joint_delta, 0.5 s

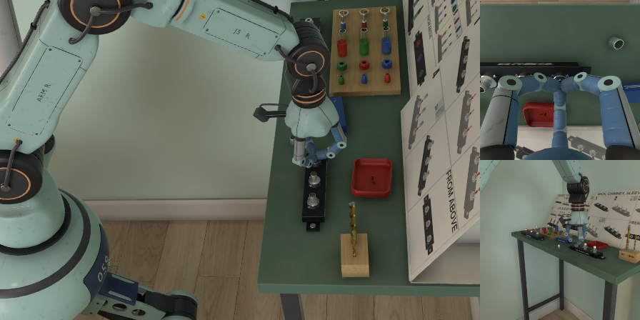R joints -13 24 96 -3 50 -42, 482 118 31, 1 0 -100, 54 84 1, 1, tips 0 -9 132, 8 5 132, -6 4 132. Torso joints 191. Camera 552 -797 958, -16 70 -70, 99 8 -15

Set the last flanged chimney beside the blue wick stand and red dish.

R498484489501527500499t500512492i484490486m515492487
